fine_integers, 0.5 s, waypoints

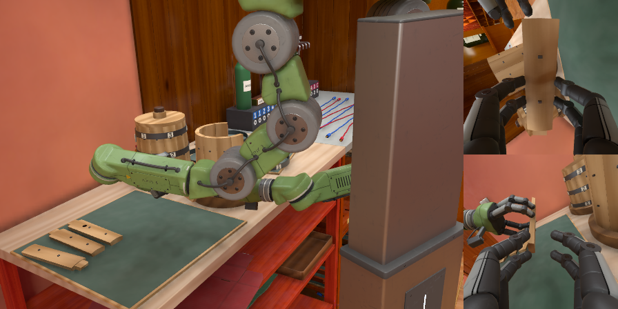R 364 167 143, 88 46 -11, 36 -81 -46, 31, tips 18 -23 147, 18 24 147, -18 24 146, -18 -24 146. L 470 241 160, 38 -80 -47, 15 56 -82, 39, tips 18 26 146, 18 -29 146, -18 -29 146, -18 27 146. Base. Camera -606 755 643, 78 -53 -34, -57 -82 -5
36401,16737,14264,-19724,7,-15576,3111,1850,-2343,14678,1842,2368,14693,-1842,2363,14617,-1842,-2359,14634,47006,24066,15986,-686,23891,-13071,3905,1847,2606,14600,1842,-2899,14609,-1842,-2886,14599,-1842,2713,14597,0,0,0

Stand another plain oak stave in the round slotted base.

37711,18261,13664,-19545,-607,-16089,3087,1848,-2331,14611,1842,2441,14606,-1842,2371,14612,-1842,-2433,14615,47925,22936,16586,-455,23189,-13538,2415,1844,86,13583,1842,656,13160,-1842,668,13151,-1842,-692,13195,2,13,2
